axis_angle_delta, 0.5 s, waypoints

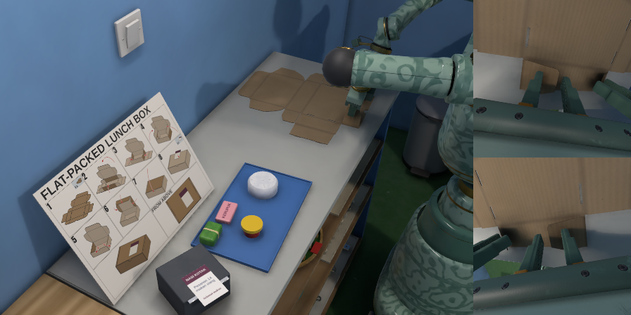R 425 -115 43, 12 34 -93, 10 -94 -33, 30. L 418 -3 42, 16 -30 -94, 6 -95 32, 30. Base. Camera 60 1347 971, 38 -66 -64, -87 -50 0

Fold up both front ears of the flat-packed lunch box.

right position: 0.2 -4.4 0.5; rotation: -0.49 -0.85 -0.18 32.4; gripper: 1.6
left position: -0.4 4.3 0.7; rotation: 0.62 -0.77 0.17 32.3; gripper: 1.6
base: 0.0 0.0 0.0
